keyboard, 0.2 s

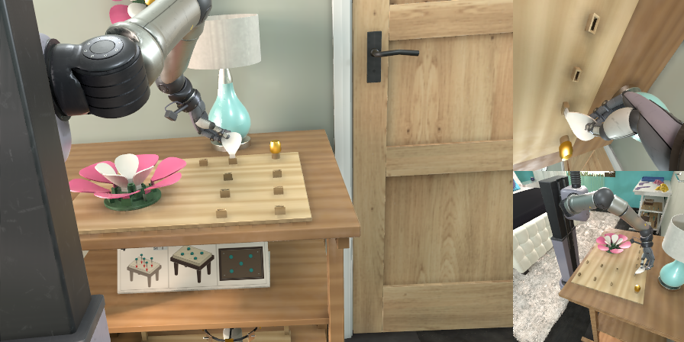R -107 366 1244, 84 52 -19, -25 66 70, 3, tips 13 31 105, 18 47 106, 3 46 106, -10 48 102. Base. Camera 1237, -2 35 94, 100 7 0

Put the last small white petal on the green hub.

> r2 x3 thumb 0 3 0 index 0 -2 0 ring 0 -4 0
